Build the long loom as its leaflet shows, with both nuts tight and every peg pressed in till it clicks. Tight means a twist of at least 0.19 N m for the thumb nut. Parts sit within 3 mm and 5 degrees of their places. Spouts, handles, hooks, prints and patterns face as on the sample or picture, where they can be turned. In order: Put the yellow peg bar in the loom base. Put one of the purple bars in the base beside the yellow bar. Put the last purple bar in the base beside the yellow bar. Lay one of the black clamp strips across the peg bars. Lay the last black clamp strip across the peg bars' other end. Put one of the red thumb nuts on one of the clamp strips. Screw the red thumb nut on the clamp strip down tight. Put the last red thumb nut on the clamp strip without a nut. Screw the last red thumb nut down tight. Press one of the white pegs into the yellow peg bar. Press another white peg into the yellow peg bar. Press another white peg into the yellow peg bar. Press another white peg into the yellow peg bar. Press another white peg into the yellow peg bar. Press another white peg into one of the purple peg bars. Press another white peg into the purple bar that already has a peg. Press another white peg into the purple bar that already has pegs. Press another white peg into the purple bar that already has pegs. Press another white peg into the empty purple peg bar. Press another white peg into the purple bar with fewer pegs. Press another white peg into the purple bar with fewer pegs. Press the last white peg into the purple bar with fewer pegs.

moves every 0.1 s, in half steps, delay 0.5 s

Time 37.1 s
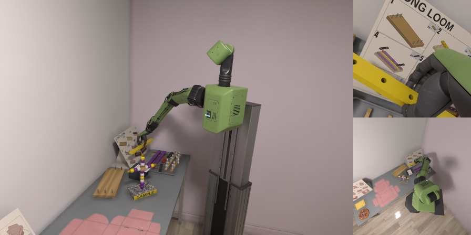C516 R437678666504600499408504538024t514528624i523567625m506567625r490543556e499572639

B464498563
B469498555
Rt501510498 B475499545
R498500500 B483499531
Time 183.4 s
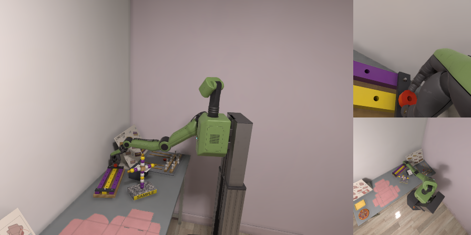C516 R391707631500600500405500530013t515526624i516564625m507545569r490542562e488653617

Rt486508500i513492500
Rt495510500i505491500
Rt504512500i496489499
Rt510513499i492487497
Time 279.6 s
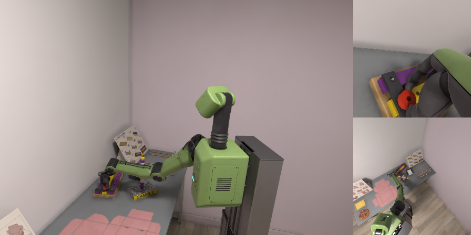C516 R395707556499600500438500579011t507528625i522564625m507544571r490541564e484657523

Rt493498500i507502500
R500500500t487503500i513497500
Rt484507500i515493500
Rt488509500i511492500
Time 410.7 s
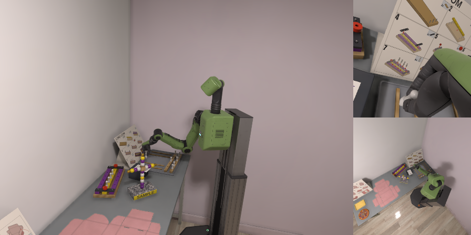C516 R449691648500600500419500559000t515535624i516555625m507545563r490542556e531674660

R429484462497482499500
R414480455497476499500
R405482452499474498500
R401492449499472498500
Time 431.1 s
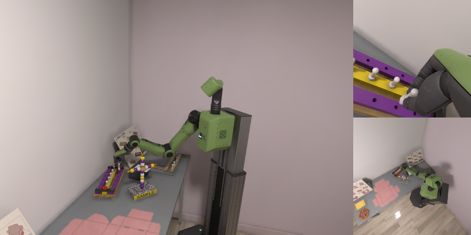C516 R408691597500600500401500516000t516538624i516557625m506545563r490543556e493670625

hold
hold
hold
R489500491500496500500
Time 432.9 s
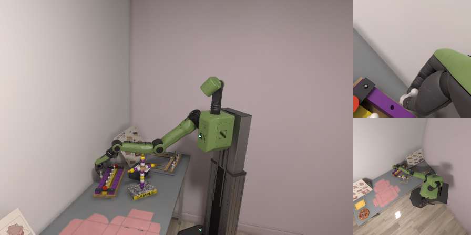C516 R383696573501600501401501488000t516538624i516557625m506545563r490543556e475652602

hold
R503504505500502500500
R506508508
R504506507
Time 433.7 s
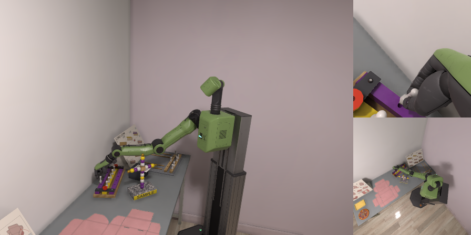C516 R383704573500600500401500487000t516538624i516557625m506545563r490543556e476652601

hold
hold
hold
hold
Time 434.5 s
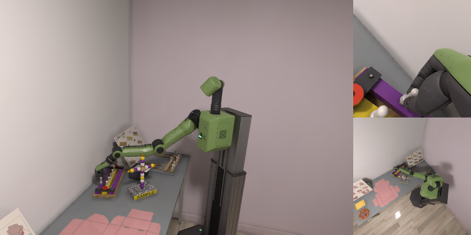C516 R383706573500600501401500487000t515538624i516558625m506545563r490543556e476653602

hold
hold
R500490500
R498482501
R498486501
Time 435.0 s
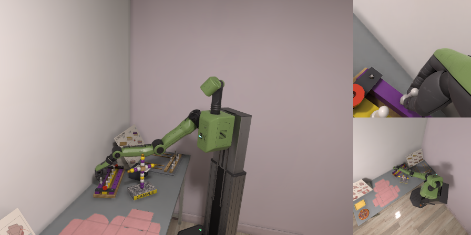C516 R383706573500600500401500487000t515538624i516558625m506545563r490543556e476653602

hold
hold
R500502500
R502506499
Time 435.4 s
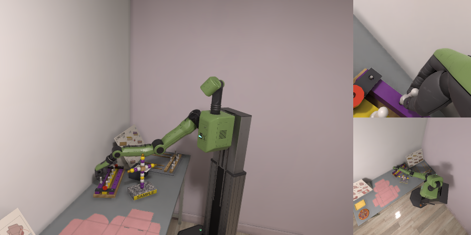C516 R383705573500600500401500487000t515538624i516558625m506545563r490543556e476653602

R502512499
R500514500
R499508498
hold
R500500500t502510496
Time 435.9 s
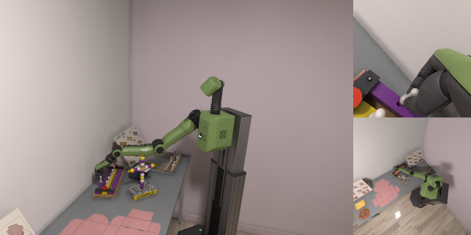C516 R383704573500600501401500487000t515538624i516558625m506545563r490543556e476653602

hold
R500502500
R503506501
R503510501
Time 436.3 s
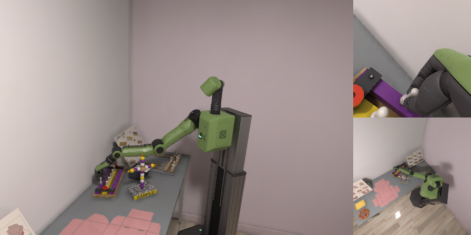C516 R383706573500600500401500487000t515538624i516558625m506545563r490543556e476653602

R501516502
R501520502
R503528501
R503532501502498499500
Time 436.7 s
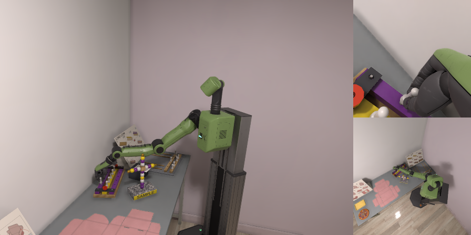C516 R383706573500600500401500487000t516538624i516558625m506545563r490543556e476653602

R504536502
R505540504
R505540504
hold
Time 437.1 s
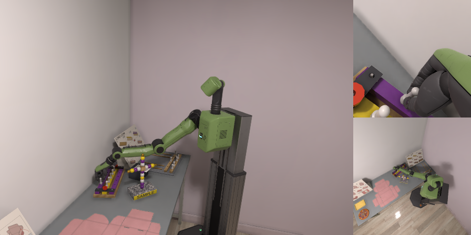C516 R383708573499600500401499487000t516539623i516558625m506545563r490543556e476653602

hold
R504544507
R504548507
R504552507501500494500
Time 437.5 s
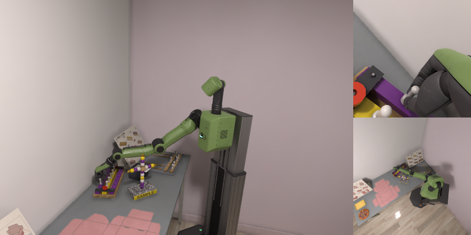C516 R382709573498600500401498486000t516539623i516558625m506545563r490543556e475652601

R505554504
R505554504
hold
hold
R504524502
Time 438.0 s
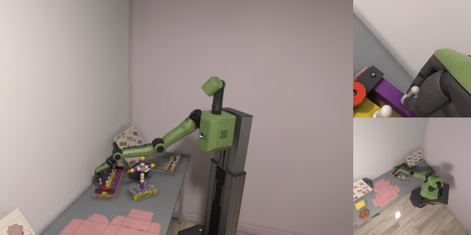C516 R382709573497600500401497486000t516539623i516557625m506545563r490543556e475651601

R504504502t501508498i501493498
R503498501t500502499i500497499
R504494499t500499500i500501500
R504492499500502500500t500498500i500502500
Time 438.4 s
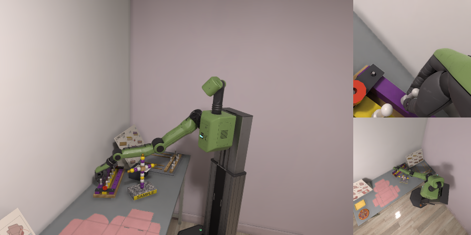C516 R382710573497600500401497486000t515537623i516556624m506545563r490543556e475651601

R501494502t500497500i500502500
Rt500497500i500501499
hold
hold
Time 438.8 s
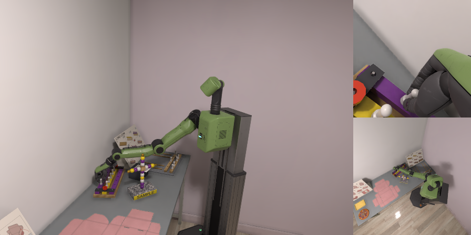C516 R382709573500600501401500486000t515536624i516556625m506545563r490543556e476653601

R500486500t500499500i499503500m500500502r500499503
R500470500t500498501i499503501m500498506r500497506
R503462501500502500500t500497501i499503501m500499504r500497507
R505462504i500502501m500499507r500498506
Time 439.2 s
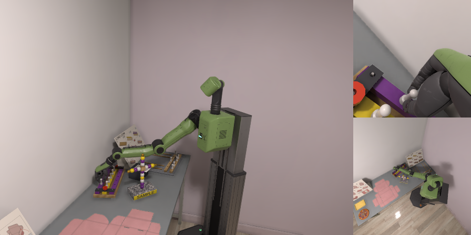C516 R383708573500600500401500486004t515534624i516559625m506545563r490543556e476653602

R517466515501506497500i500501500r500500504
R533474531501512497500m500500505r500500503
R556486552499518498500
R574494568499524498500m500500502
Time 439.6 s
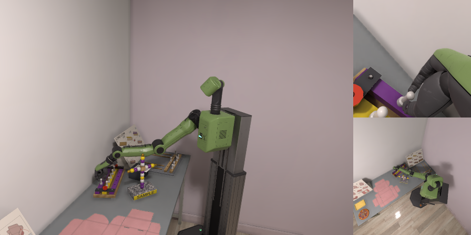C516 R383705573499600501401500487006t515532624i515562625m506544565r490542559e476653602

R579498572500524500500
R572498565500522500500
R554500548500516500500
R535502532500510500500
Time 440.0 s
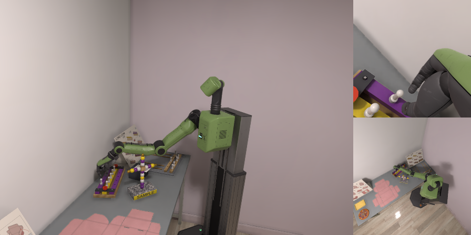C516 R387698577501600501400501492009t515530624i515564625m507543572r490540565e479657606

R518502517500506500500
hold
hold
R498500501
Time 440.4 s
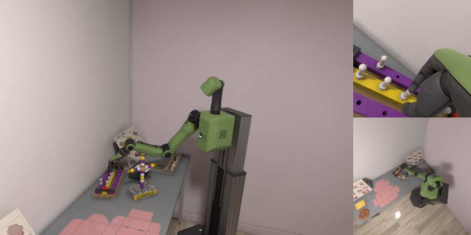C516 R403696592500600500400500509009t515530624i515564625m507543574r490540566e492669620

hold
R500500500
B500500498
B500500491
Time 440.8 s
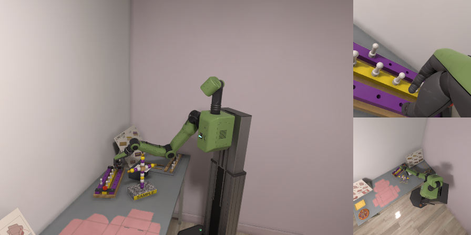C516 R408697596499600500401500514009t515530624i515564625m507543574r490540566e495671625

B499500480
R501500502 B498500469
R502500503500500500500 B498500458
B498500449
R498500501 B498500441
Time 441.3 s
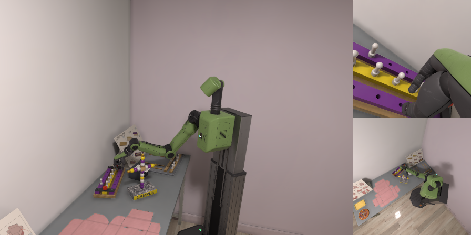C516 R408697597500600500401500514009t515530624i515564625m507543574r490540566e495671625

R498500501 B497500434
R501498501 B497500429
B497500425
B497500422
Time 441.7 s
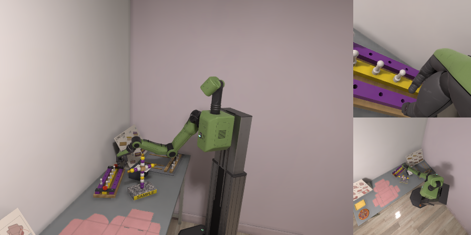C516 R410697612500600500403500523009t515530624i515564625m507543574r490540566e500671632

B497500422
B497500423
B496500426
B496500430
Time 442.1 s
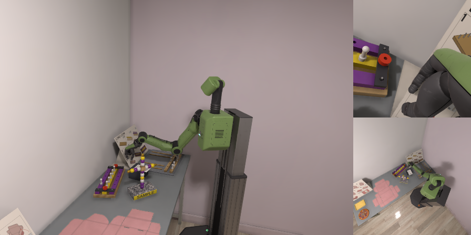C516 R419697644500600500409500542009t515530624i515564625m507543574r490540566e512671647

B497500436
R500500500 B498500443
B498500452
B498500461
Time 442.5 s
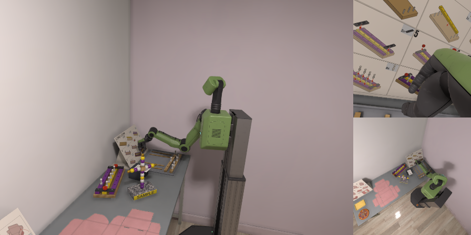C516 R439697680500600500421500562009t515530624i515564625m507543574r490540566e529671661

B499500471
R500498498 B499500482
R496500497
hold
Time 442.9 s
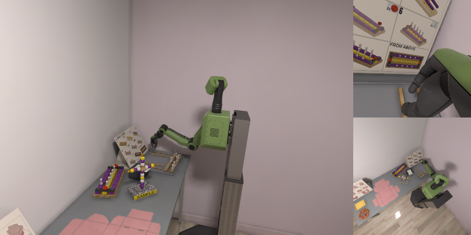C516 R462697706500600500435500576009t515530624i515564625m507543574r490540566e546671669

hold
hold
hold
E502500
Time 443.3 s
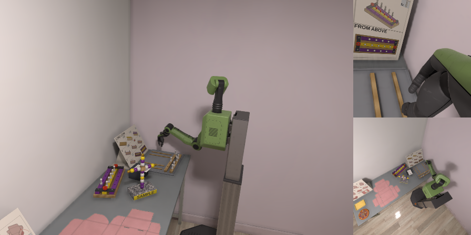C516 R474697716500600500443500582009t515530624i515564625m507543574r490540566e555671672

E517500
E545500
E579500
E609500
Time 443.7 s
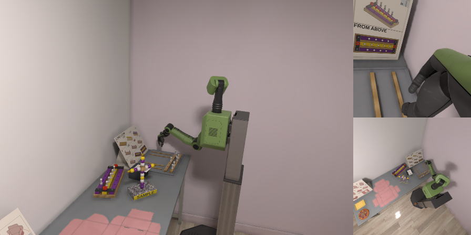C516 R474697716500600500443500582009t515530624i515564625m507543574r490540566e555671672

E628500
E633500
E623500
E600500
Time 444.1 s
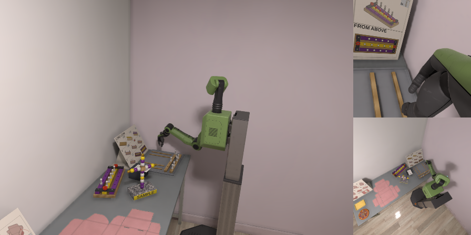C516 R474697716500600500443500582009t515530624i515564625m507543574r490540566e555671672

E565500
hold
hold
hold
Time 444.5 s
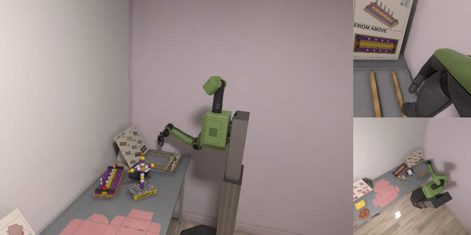C516 R474697716500600500443500582009t515530624i515564625m507543574r490540566e555671672

hold
hold
hold
R513502500500504500500
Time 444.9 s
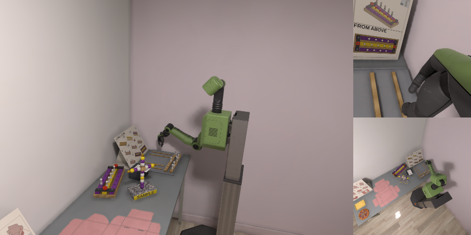C516 R474697716500600500443500582009t515530624i515564625m507543574r490540566e555671672

R530506503500510500500
R556510506498520501500
R575512507498526501500
R591514508500532500500
R598516509499534498500
R587516508499530498500
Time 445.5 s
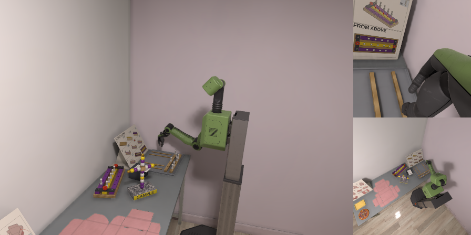C516 R475697716500600500443500582009t515530624i515564625m507543574r490540566e556671672

R570514506502524499500
R546514504502516499500
R528516502499508498500
R513510503
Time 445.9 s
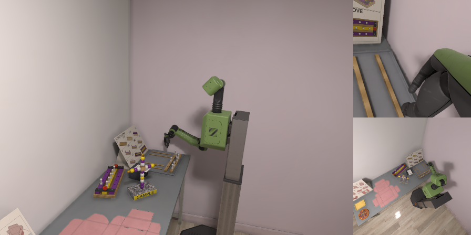C516 R490699717499600499460500592009t515530624i515564625m507543574r490540566e569673675

hold
R500500500500500500500
hold
R501500497
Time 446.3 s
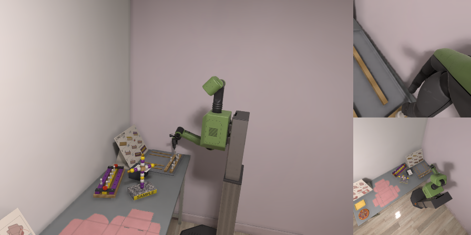C516 R506703719499600500478500597009t515530624i515564625m507543574r490540566e583672677

R506506495500498500500
R511516490500496500500
R509528491500492500500
R505538493500490500500t500505500i500496500
R503536496500490500500
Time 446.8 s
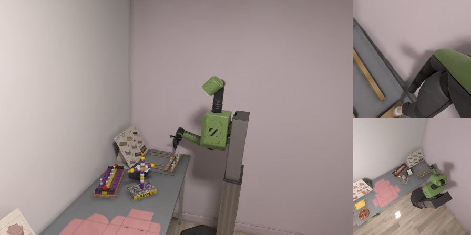C516 R508704719500600500479500598009t515530624i515564625m507543574r490540566e584672677

R500528500500492500500t500505500i500495500
R500514500t500505500i500495500
R500504500500498500500t500505500i500495500
Rt500505500i500495500
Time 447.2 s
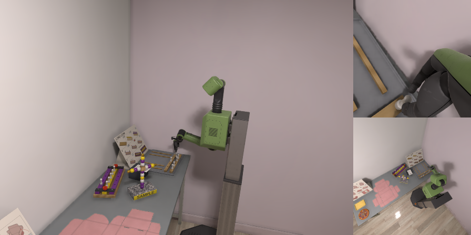C516 R510709717500600500475500597009t515530624i515564625m507543574r490540566e587672676

R500500500t501503499i501497499
Rt501507497i501493497m500500498r500500498
Rt501511495i502489495m500500497r500500497
Ri502489496m500500497
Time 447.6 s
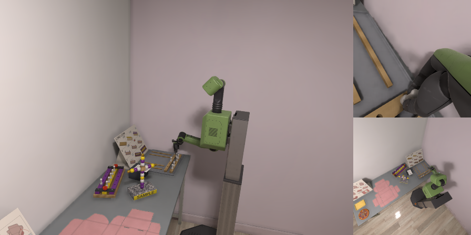C516 R510714717500600500470500595000t515536625i516559626m507543574r490540566e589673674

Rt501511496m500500497r500500497
Rm500500497r500500497
Rm500500497
Rm500500497r500500497
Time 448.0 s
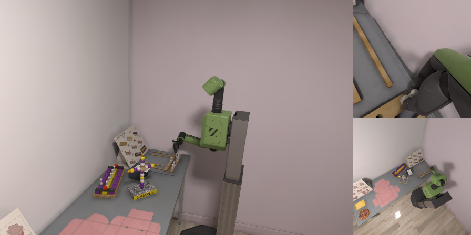C516 R510714717500600500470500595000t515537624i516557625m507543573r490540565e589673674

hold
Ri501489496m500500497r500501497
R500500500
Rm500500497
